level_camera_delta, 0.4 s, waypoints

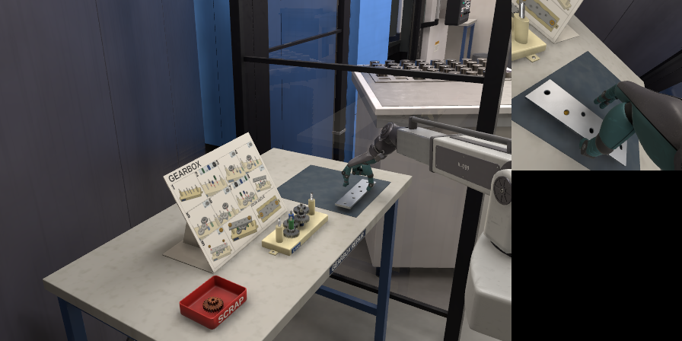R 338 726 1545, 0 100 0, -83 0 55, 70, tips 15 5 122, 24 90 123, 6 90 123, -8 31 78, -18 32 70. Base. Camera 778, -1 39 92, 100 3 0

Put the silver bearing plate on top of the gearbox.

R499526501500501500501t500501500i500500500r499500499l500500501 B500500500
